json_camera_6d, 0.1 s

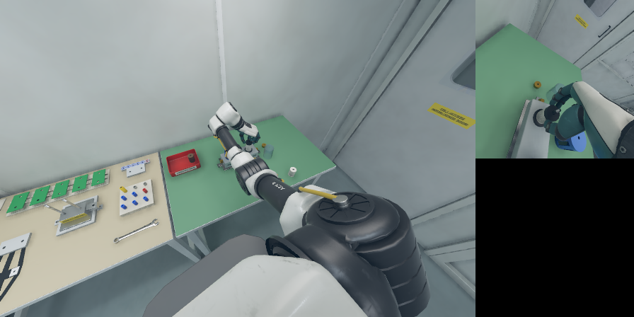R 57 -91 835, 0 64 77, 98 -13 11, 31, tips 17 24 124, 23 70 126, 6 71 126, -10 43 56, -22 42 51. Base. Head -34 50. Camera 701, 0 -64 -77
{"arm": {"position": [0.057, -0.091, 0.835], "rotation": [-0.175, -0.760, 0.626, 0.985, -0.134, 0.112], "gripper": 0.031, "thumb": [0.017, 0.024, 0.124], "index": [0.023, 0.070, 0.126], "middle": [0.006, 0.071, 0.126], "ring": [-0.010, 0.043, 0.056], "little": [-0.022, 0.042, 0.051]}, "base": [0.000, 0.000, 0.000], "head": [-0.597, 0.874]}

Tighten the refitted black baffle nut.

{"arm": {"position": [0.056, -0.090, 0.834], "rotation": [-0.567, -0.636, 0.523, 0.824, -0.435, 0.364], "gripper": 0.040, "thumb": [0.015, 0.019, 0.124], "index": [0.023, 0.075, 0.125], "middle": [0.005, 0.074, 0.125], "ring": [-0.010, 0.041, 0.062], "little": [-0.021, 0.040, 0.056]}, "base": [0.000, 0.000, 0.000], "head": [-0.597, 0.874]}
